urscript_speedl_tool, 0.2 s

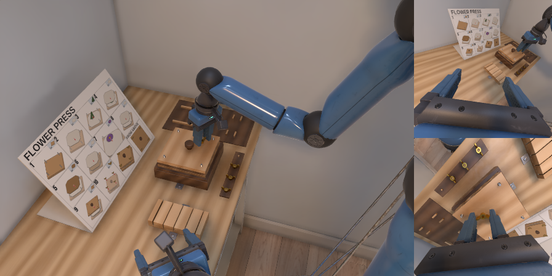R -18 832 865, -10 99 2, -74 -6 -67, 31. L -88 684 398, -39 50 77, 89 0 45, 94. Base. Camera 1757, 0 69 72, 100 0 0

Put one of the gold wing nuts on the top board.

speedl(in_tool([-0.105, 0.202, 0.025, 0.10, 0.09, -0.94]), a=5) # right
rq_move(185) # right
speedl(in_tool([0.000, 0.000, 0.000, 0.00, 0.00, 0.00]), a=5) # left
rq_move(0) # left
set_base([0.000, 0.000, 0.00])
